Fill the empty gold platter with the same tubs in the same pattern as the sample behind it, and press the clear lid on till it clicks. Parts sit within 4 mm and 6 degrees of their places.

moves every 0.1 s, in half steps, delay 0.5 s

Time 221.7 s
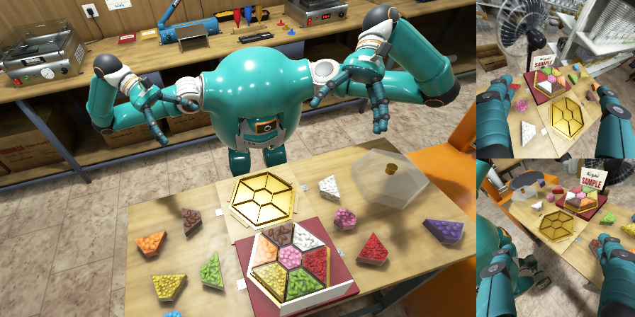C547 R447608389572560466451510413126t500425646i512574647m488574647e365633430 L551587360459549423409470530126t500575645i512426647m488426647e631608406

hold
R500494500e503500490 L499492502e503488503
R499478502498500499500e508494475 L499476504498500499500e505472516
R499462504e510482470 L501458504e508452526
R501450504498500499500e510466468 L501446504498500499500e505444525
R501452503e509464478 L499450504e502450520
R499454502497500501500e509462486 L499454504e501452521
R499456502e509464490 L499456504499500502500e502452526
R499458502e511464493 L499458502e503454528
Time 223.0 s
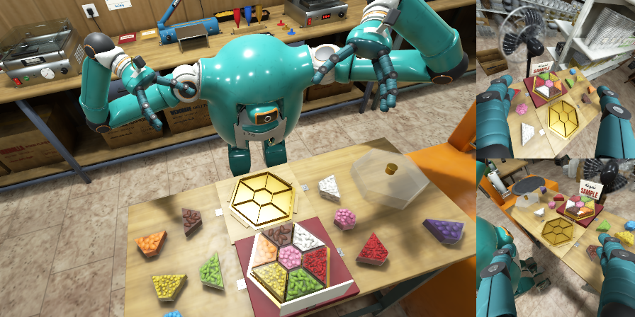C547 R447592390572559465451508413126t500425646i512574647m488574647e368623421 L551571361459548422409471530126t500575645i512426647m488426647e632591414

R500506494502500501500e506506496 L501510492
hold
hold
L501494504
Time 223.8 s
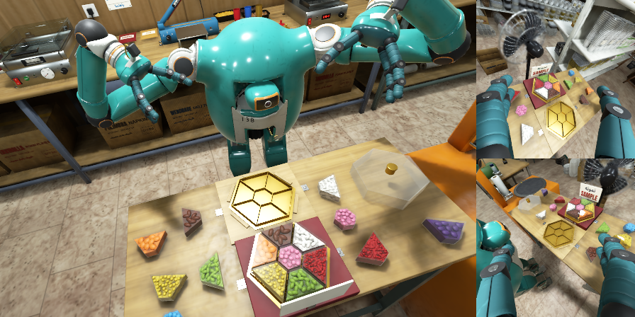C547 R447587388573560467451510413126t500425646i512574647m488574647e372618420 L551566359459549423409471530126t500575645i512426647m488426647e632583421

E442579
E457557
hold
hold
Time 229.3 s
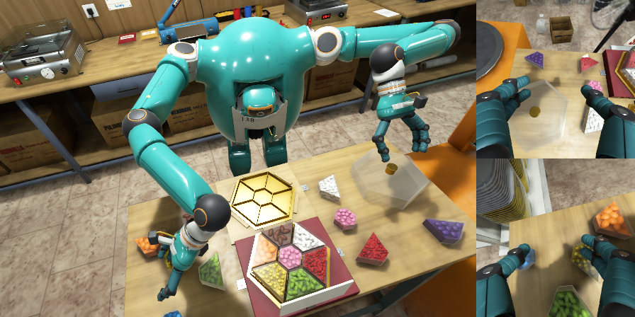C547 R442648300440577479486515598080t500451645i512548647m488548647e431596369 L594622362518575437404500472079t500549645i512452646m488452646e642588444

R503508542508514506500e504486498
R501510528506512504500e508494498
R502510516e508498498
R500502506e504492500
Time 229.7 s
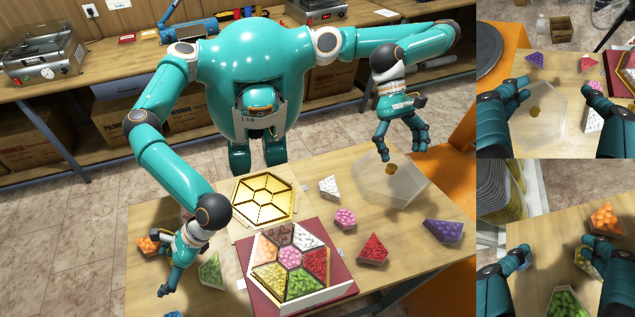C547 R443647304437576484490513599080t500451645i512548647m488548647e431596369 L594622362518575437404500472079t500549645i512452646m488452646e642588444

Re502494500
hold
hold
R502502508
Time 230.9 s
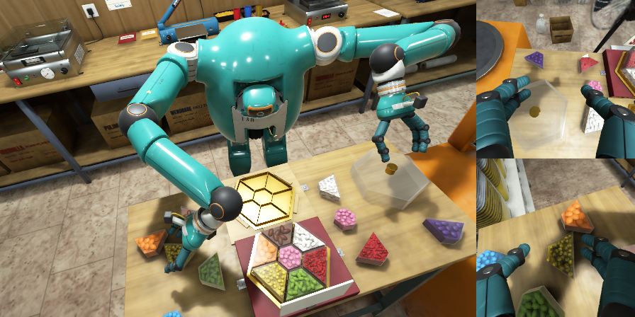C547 R444652316433574493499509600080t500451645i512548647m488548647e430591369 L594622362518575437404500472079t500549645i512452646m488452646e642588444

R500512500
R500506500
hold
hold
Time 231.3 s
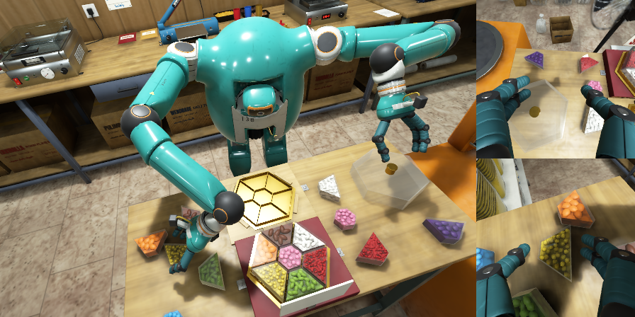C547 R444660317433574493499508600080t500451645i512548647m488548647e432594369 L594622362518575437404500472079t500549645i512452646m488452646e642588444

hold
Rt500507500i500495500m500495500
hold
Ri500495500m500495500
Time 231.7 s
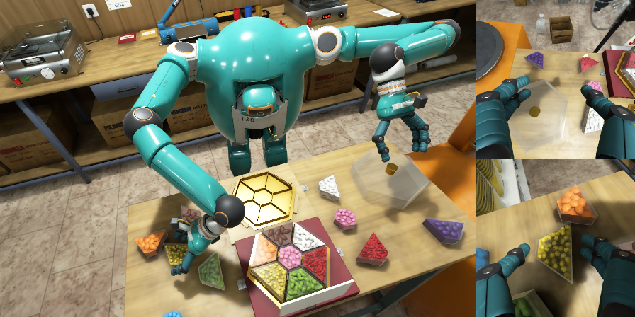C547 R444661317433574493499508600080t500451645i512548647m488548647e432595369 L594622362518575437404500472079t500549645i512452646m488452646e642588444

Rt500505500i500495500m500495500
Rt500504500i500495500m500495500
Rt500505500i500495500m500495500
Rt500505500i500495500m500495500
Rt500505500i500495500m500495500
Rt500505500i500495500m500495500
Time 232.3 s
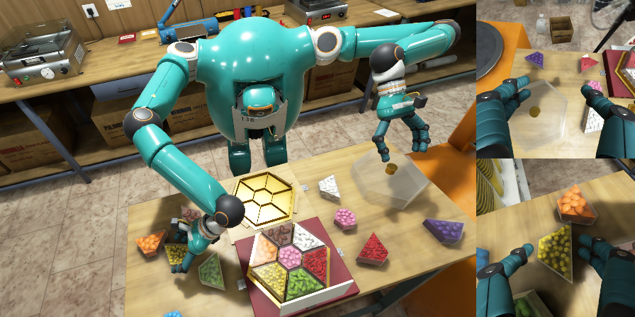C547 R444661317433574493499508600068t500457645i512543647m488543647e432595369 L594622362518575437404500472079t500549645i512452646m488452646e642588444

Rt500505500i500495500m500495500
Rt500499500i500499500m500495500
Rt500502500i500498500m500498500
Rt500506499i500496499m500497499
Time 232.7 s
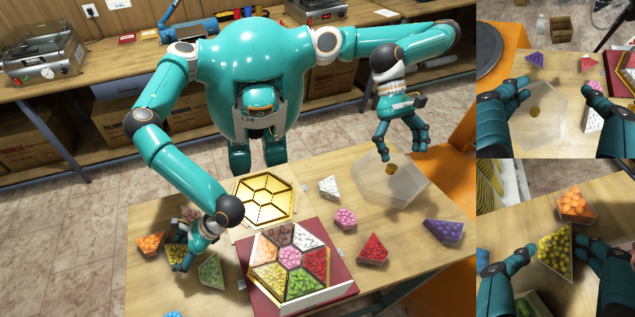C547 R444661317433574493499508600055t500464645i512536647m488536647e432595369 L594622362518575437404500472079t500549645i512452646m488452646e642588444

Rt500511498i500493499m500495499
R500498500t500510498
R500494500i500493499m500493499
R500476500500498500500
R502450502500494500500
R512438510500478500500e482438506
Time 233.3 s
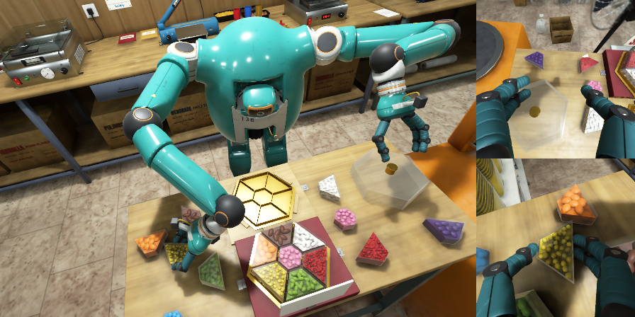C547 R444661317433574493499508600051t500466645i512534646m488534646e432595369 L594622362518575437404500472079t500549645i512452646m488452646e642588444

R525446525500452500500e466428511
R537464537502432500500
R545482543502422500500
R551490547502420498500
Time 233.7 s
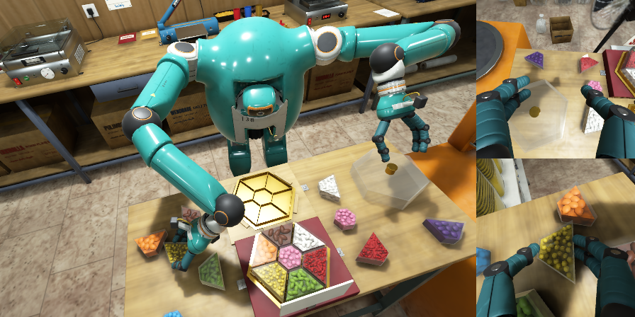C547 R444658317433574492498508600050t500466645i512534647m488534647e430591369 L594622362518575437404500472079t500549645i512452646m488452646e642588444

R557498552502422498500
R561500554502422498500
R561502554502420498500
R559500552500420498500
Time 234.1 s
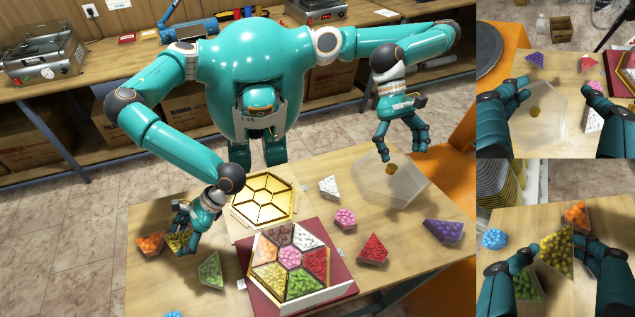C547 R452647323443573462453508588050t500466645i512534647m488533647e421579373 L594622362518575437404500472079t500549645i512452646m488452646e642588444

R557500552500422498500
R557500552502422498500
R557500548502420498500
R557500546500420498500e459490529
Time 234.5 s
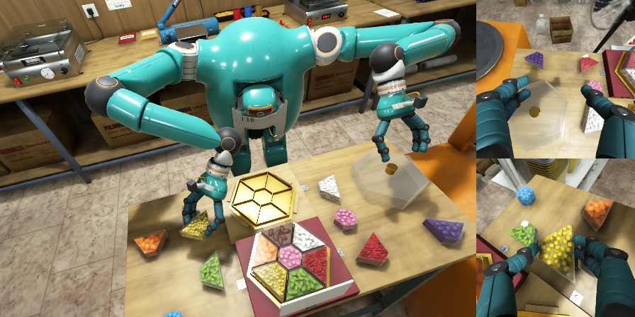C547 R464647332470574440415508552050t500466645i512534647m488533647e412575377 L594622362518575437404500472079t500549645i512452646m488452646e642588444

R553500541500422498500
R545498535500424498500
R533498527502434498500
R523504519502448498500e490482516
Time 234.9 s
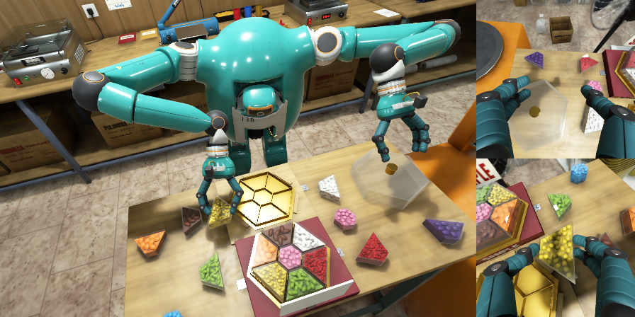C547 R477647343509574433400508496050t500466645i512534647m488533647e403574382 L594622362518575437404500472079t500549645i512452646m488452646e642588444

R518510510500462498500e498486506
R512510506500476498500
R504508502
R502502500500498500500
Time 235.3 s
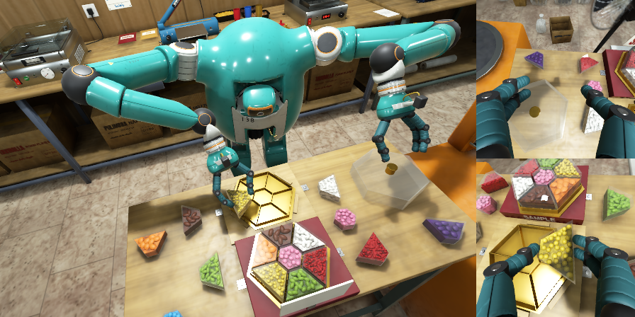C547 R490647352546574451422507438050t500466645i512534647m488533647e396572388 L594622362518575437404500472079t500549645i512452646m488452646e642588444

hold
hold
hold
R500508494
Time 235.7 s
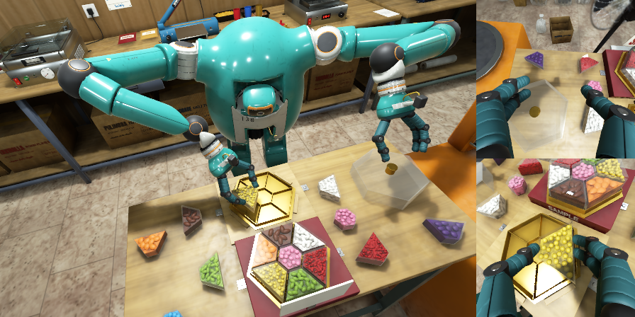C547 R493649354555574461436508424050t500466645i512534647m488533647e396570388 L594622362518576437404500472079t500549645i512452646m488452646e642588444

R498516486498500500500
R498518484
R500518484498502502500
R500522490
R500528498498500500500
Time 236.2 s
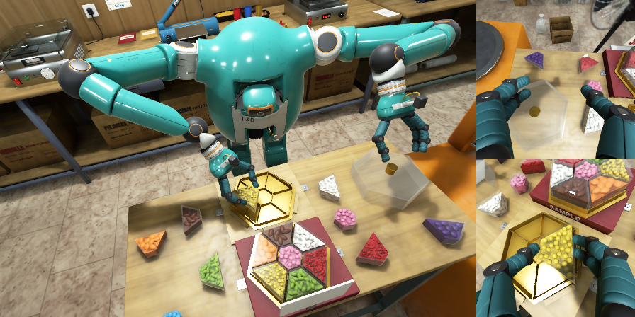C547 R493650354555574461436507424050t500466645i512534647m488533647e396571388 L594622362518575437404500472079t500549645i512452646m488452646e642588444

R500524500
R500518500
R500508500
hold
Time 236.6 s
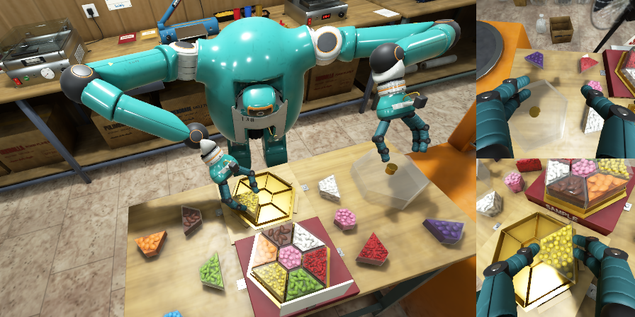C547 R493654351554574460435506424050t500466645i512534647m488533647e397574386 L594622362518575437404500472079t500549645i512452646m488452646e642588444

hold
R500502500t500505499i500496499m500496499
Rt500501500i500499500m500499500
Rt500498500i500502500m500502500
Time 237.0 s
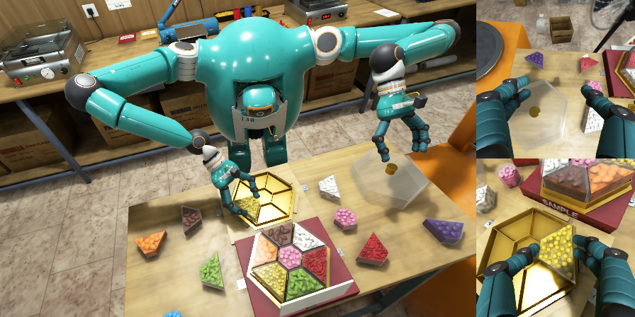C547 R493658351554573459436506424050t500466645i512534647m488533647e397579385 L594622362518575437404500472079t500549645i512452646m488452646e642588444

R500498500t500497500i500503500m500503500
R500480500t500496500i500504500m500504500
R496460496500502500500t500492500i500508500m500508500e500460510
R483452472502512500500t500488500i500511500m500512500
R466458441502524500500
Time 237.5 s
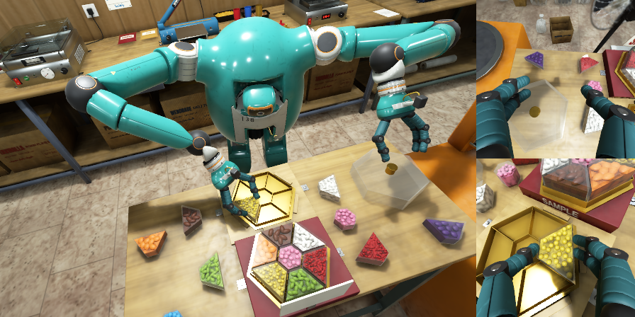C547 R493659351555573459436505424052t500465645i512535647m488534647e397579385 L594622362518575437404500472079t500549645i512452646m488452646e642588444

R448476413502532500500i500506500
R437492394500534500500
R433500386500534500500e504494498
R433500388500534500500e512494492
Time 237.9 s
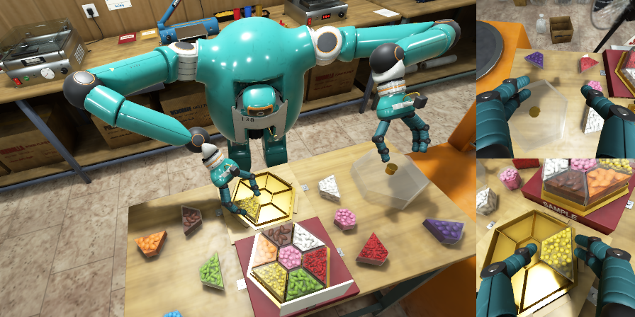C547 R491652348553573458433506426068t500457645i512542647m488542647e397572387 L594622362518575437404500472079t500549645i512452646m488452646e642588444

R443498400500532502500e518498486
R450500417500530502500
R464508441500524500500
R477512463500518500500
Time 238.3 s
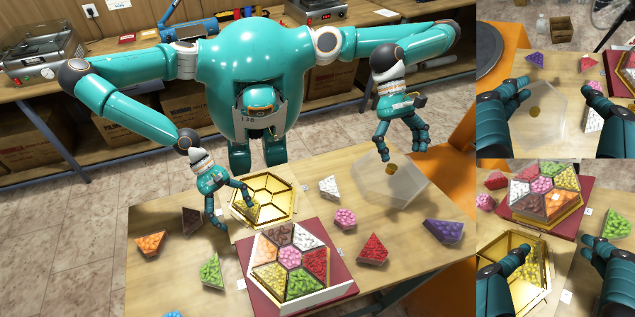C547 R480648330543573448419507442079t500451645i512548647m488548647e396570389 L594622362518575437404500472079t500549645i512452646m488452646e642588444

R488510482
R496504492
hold
hold
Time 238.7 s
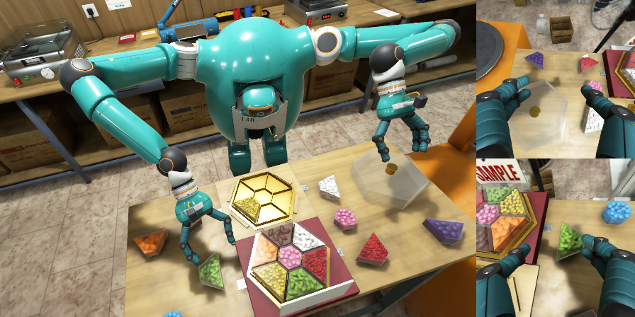C547 R468648310531574440408507462079t500451645i512548647m488548646e399570386 L594622362518575437404500472079t500549645i512452646m488452646e642588444

hold
R500510496t500506500i500495500m500495500
R500522492
R500532494500502500500i500495500m500495500
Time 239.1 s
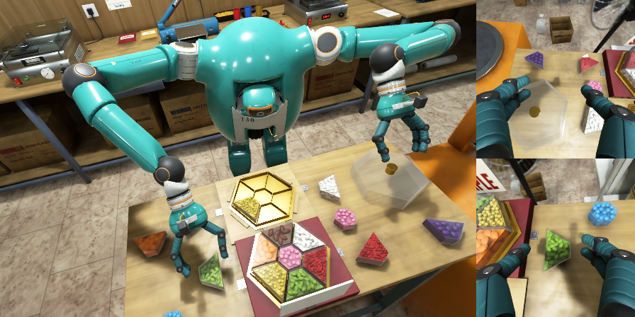C547 R465650306527574438406507467079t500451645i512548647m488548646e400572385 L594622362518575437404500472079t500549645i512452646m488452646e642588444

R500534496t500505500i500495500m500495500
R498530498t500504500i500495500m500495500
R500524500t500504500i500495500m500495500
R500518500t500505500i500495500m500495500e502508496
R500514500t500505500i500495500m500495500e504504496
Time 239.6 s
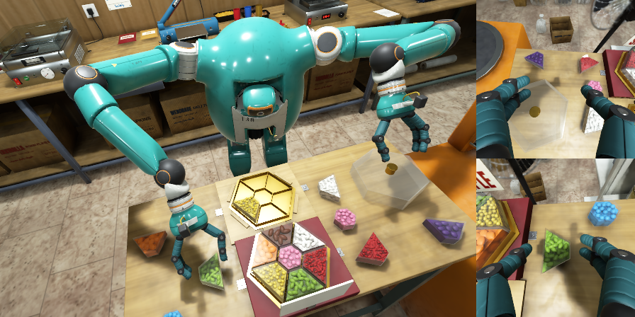C547 R465654305527574438406507468070t500457645i512543647m488544646e401574383 L594622362518575437404500472079t500549645i512452646m488452646e642588444

Rt500501500i500495500m500495500
Rt500498500i500495500m500495500
Ri500495500m500495500
Ri500495500m500495500
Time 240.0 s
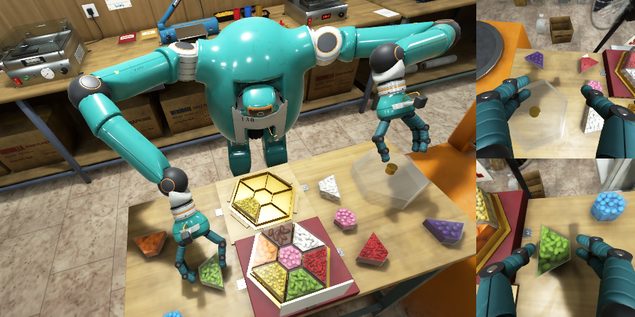C547 R465659305527574438405507468061t500461645i512539647m488539646e401578382 L594622362518575437404500472079t500549645i512452646m488452646e642588444

Ri500495500m500495500
Ri500499500m500495500
R500494500t500503500i500499500m500499500
R500486500t500507499i500497499m500498499
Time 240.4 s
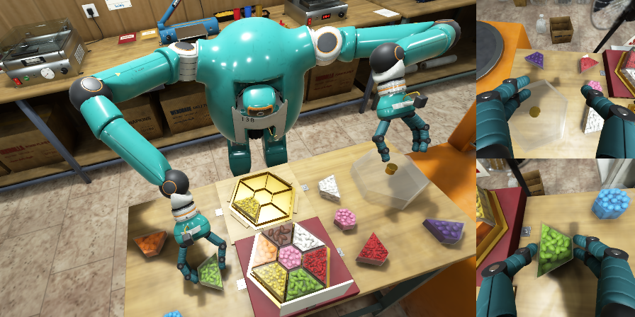C547 R465660304527574438405507468054t500462645i512533647m488533647e402578382 L594622362518575437404500472079t500549645i512452646m488452646e642588444

R502468502500502500500t500511499i500494499m500495499
R508448506500508500500i500493499
R523426521500526500500i500492499m500492499
R541418537500546500500t500509499i500491498m500492498e532458493
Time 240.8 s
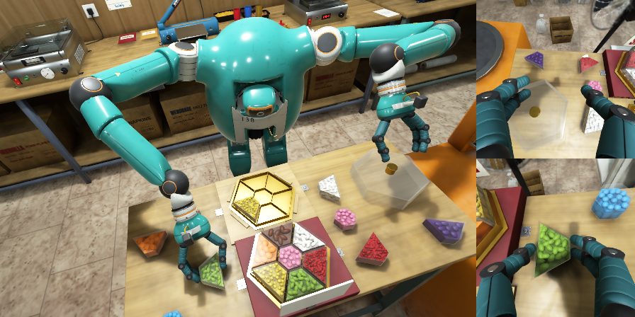C547 R465660305527574438405507468053t500460645i512530647m488529647e401578382 L594622362518575437404500472079t500549645i512452646m488452646e642588444

R559426556500562502500e567456474
R574438568500570502500i500492498e605462459
R580460576500574502500e631474454
R584470578500574502500e651482460
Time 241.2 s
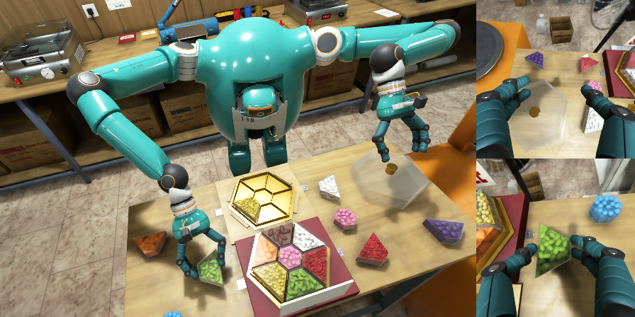C547 R467649307521574436403508477050t500463645i512530647m488530647e401573383 L594622362518575437404500472079t500549645i512452646m488452646e642588444

R584488580500574502500e661498468
R584496578500574502500e661512480
R582506576500572502500e654522494
R574514570500570502500e646514514
